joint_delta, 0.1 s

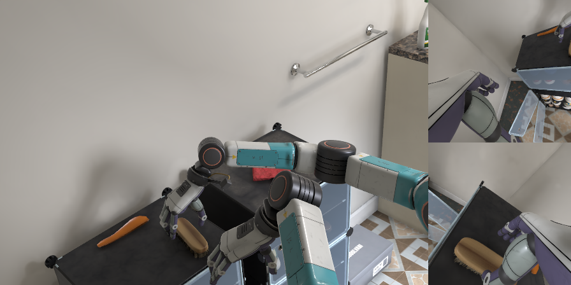R joints 85 50 -65 58 -87 66 151, 693 -370 66, 2 1 -100, 85 53 2, 71, tips 15 4 122, 21 90 123, 4 91 123, -13 91 119, -28 91 103. L joints 118 20 -81 102 77 -96 79, 520 -33 248, 0 0 -100, -100 0 0, 93, tips 15 10 122, 21 -103 119, 4 -105 123, -13 -106 119, -28 -102 98. Torso joints 323. Camera 446 761 1057, 11 -84 -54, -99 -6 -10

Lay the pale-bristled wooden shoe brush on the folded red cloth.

R500498501496501501497501t500500500i500500500m500501500r500500500l499501501 L499499500498499501498500
